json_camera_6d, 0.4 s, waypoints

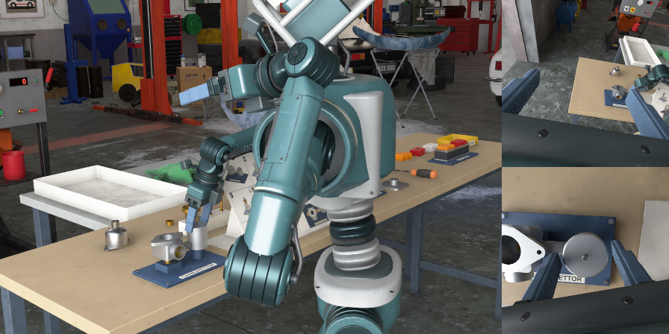R -140 147 1738, -25 89 37, 46 -23 86, 64. L -61 -117 1094, -71 15 69, 68 -13 73, 110. Base. Camera 659, -2 -97 -24
{"right": {"position": [-0.140, 0.147, 1.738], "rotation": [-0.854, -0.381, 0.353, 0.458, -0.232, 0.858], "gripper": 0.064}, "left": {"position": [-0.061, -0.117, 1.094], "rotation": [-0.194, -0.981, 0.008, 0.676, -0.127, 0.726], "gripper": 0.110}, "base": [0.000, 0.000, 0.000]}

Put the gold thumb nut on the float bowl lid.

{"right": {"position": [-0.141, 0.137, 1.735], "rotation": [-0.857, -0.371, 0.358, 0.458, -0.229, 0.859], "gripper": 0.064}, "left": {"position": [-0.061, -0.117, 1.094], "rotation": [-0.194, -0.981, 0.008, 0.676, -0.127, 0.726], "gripper": 0.110}, "base": [0.000, 0.000, 0.000]}
